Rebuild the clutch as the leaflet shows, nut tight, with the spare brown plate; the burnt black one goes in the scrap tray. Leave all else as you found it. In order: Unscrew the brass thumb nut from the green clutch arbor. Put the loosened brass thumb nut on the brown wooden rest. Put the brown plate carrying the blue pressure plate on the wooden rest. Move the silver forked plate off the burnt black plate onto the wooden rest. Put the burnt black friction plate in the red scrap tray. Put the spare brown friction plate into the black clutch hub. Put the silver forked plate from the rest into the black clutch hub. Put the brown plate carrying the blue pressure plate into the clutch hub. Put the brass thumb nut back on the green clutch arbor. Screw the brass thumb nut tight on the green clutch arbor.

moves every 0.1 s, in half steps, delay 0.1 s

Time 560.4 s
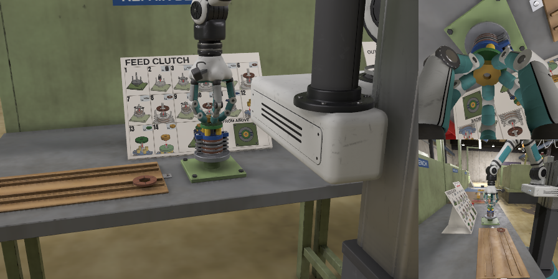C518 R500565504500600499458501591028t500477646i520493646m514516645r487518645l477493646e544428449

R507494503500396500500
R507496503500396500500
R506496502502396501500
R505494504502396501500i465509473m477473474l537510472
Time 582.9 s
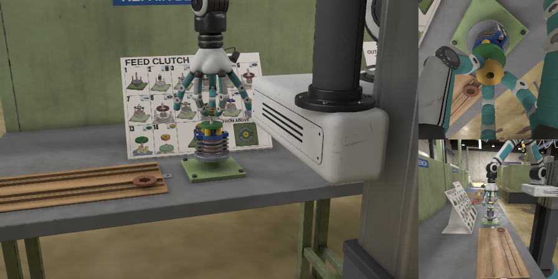C518 R500561504500600500495500400029t500479645i591471644m515519646r487517646l410471645e546426447

R491486496500504500500
R474474490500512500500
R443476481500522500500
R416486473500530500500i498500500m482479483r517482485
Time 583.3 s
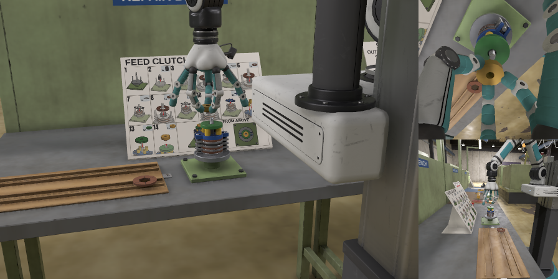C518 R496557502500600500489500401029t500479645i591471644m515519646r487517646l410471645e546426446

R403494467500538500500
R401498469499542502500
R401506469499548502500
R403512467500552500500
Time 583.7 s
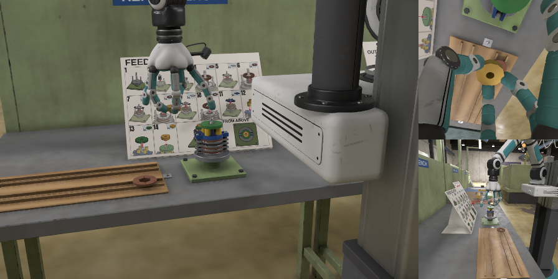C518 R474557496501600500461500408029t500479645i589471645m514519646r487518646l410471645e536430445

R403518467500552500500
R405526468501552503500
R411538470501552503500
R416550473501552503500t500524485i500500501m481479483r518482485
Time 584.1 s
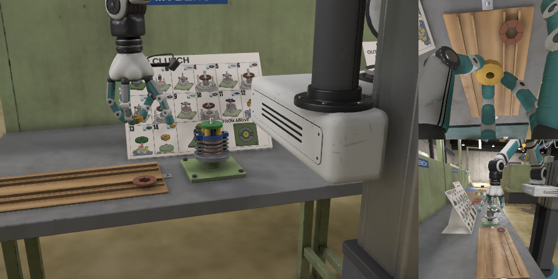C518 R453562489501600500428501431029t500479645i589471645m514520646r487518646l410471645e524438444

R427564477499550502500
R441578481499546502500
R458588485501540503500
R474590490501532503500
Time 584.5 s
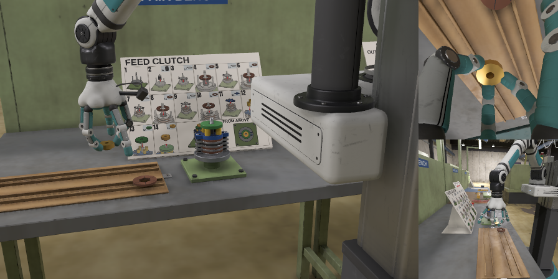C518 R438576485501600499410501457029t500479645i590471645m514520646r487518646l410471645e511453445

R490576494499520502500
R499556497499512502500
R503534499
R503520499502500501500
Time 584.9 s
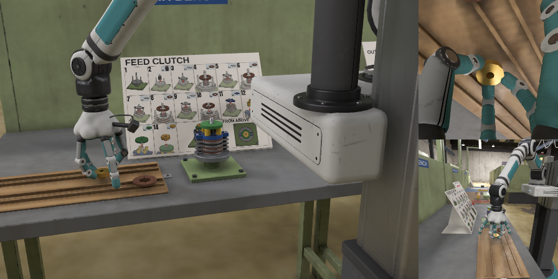C518 R434594483500600499403500474029t500479645i589471645m514520646r487518646l410471645e504465447

R503508499
hold
hold
hold
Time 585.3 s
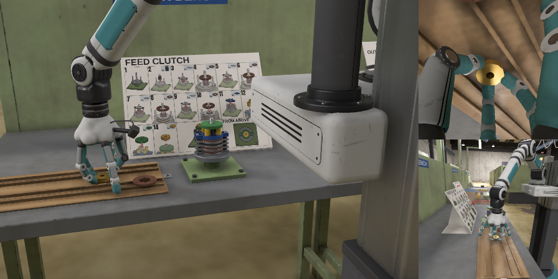C518 R434596484500600500403500474029t500479645i589471645m514520646r487518646l410471645e504467447

hold
hold
R504496501
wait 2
R501498498t501523485i500500499m481478482r519483485
hold
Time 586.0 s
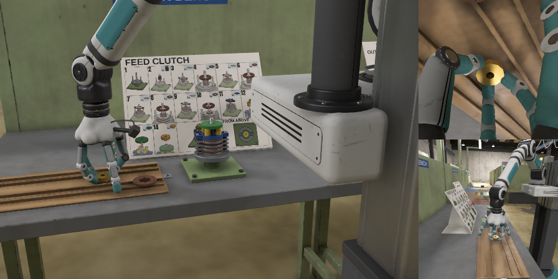C518 R435596484500600500403500474029t500479645i589471646m514520646r487518646l410471645e504467448

Rt500518490m485483488r514486490
Rt500506497i501500500m494494497r505495497
Rt500499500i500500501m500501500r499500500
hold
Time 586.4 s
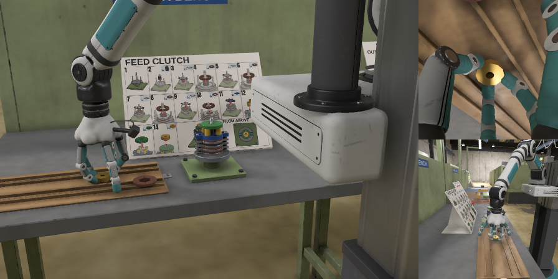C518 R434596484500600500404500474030t500478645i590471645m515520647r487518646l410471645e504467448

Rm500501500r500501500
Rt500500499
Rt500498499m501502499r499502499
Rt500492500i508497496m504505499r496507499l492497496
Rt500488501i516495490m506508500r493510500l487496493
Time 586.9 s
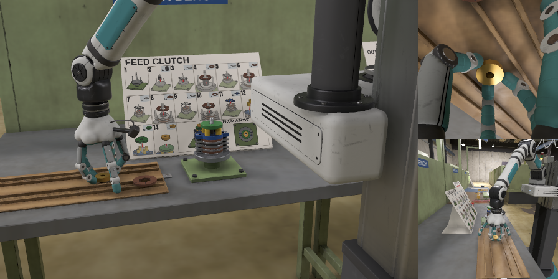C518 R434596484500600500404500474034t500476645i589471646m516522647r485520646l410471645e504467448

Rt500487501i515495490m507509500r492511500l487496492
Rt500489501m507509501r493510501l487496491
Ri509497492m504506500l489496491
Ri508498494
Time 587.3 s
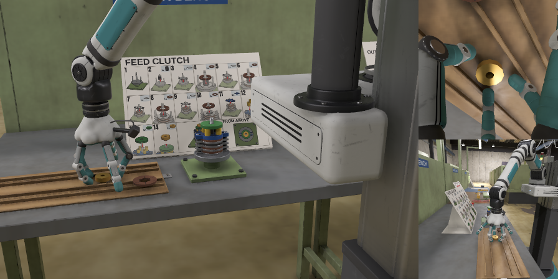C518 R434596484500600500404500474061t500461646i605466636m523531646r478531646l396466636e504467448

Rr497503500l496499496
R503494499i503499497r496503500
R503478499500502500500r496503501
R502458501500506500500r496502501
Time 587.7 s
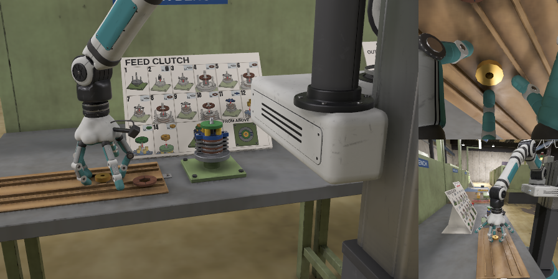C518 R435596484500600500404500474067t500458647i612464630m524534646r477534646l388464630e504467448

R510428502500516500500
R520406504500530500500i501500500r501499500
R537396509500546500500
R557402514500556500500
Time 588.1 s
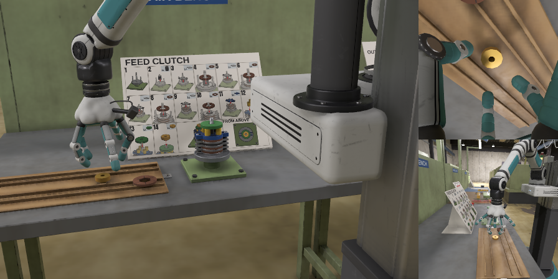C518 R436581485500600500401500486070t500458647i613463629m524534646r474535647l388464629e508457446

R577414522500562500500
R593430527500566500500
R603448528498570499500
R607462530499572497500
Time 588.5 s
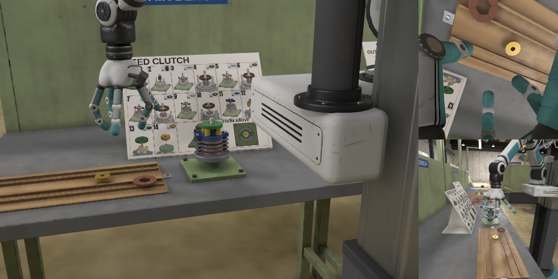C518 R452563489499600500405499532069t500458647i613463629m524535646r475535647l388464629e522440444

R610474531499572497500
R614482533501570498500
R616488534501564498500
R612496532500558500500
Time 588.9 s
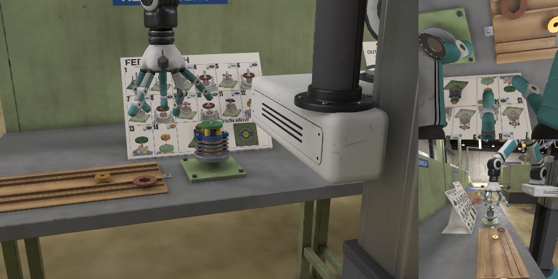C518 R472557495500600500431500572069t500458647i613463629m524535646r475534647l388464629e536430445

R603508528500550500500
R588520522501538498500
R555536513501524498500
R526552506501512498500
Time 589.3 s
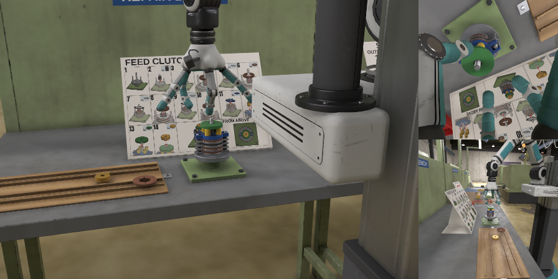C518 R497559503499600500468500595069t500458647i613463629m524535646r475534647l388464629e545426446

R508562501
R504564500500500500500
R503552499
R503534499
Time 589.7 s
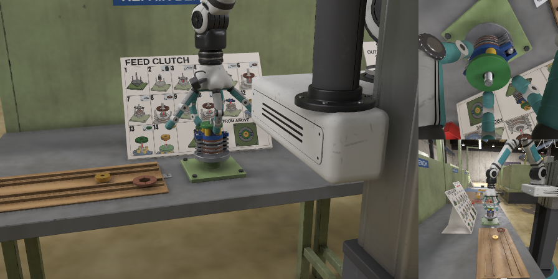C518 R500570504500600500474500596069t500458647i613463629m524534646r475534647l388464629e542431453

R501520496
R501512498
hold
hold
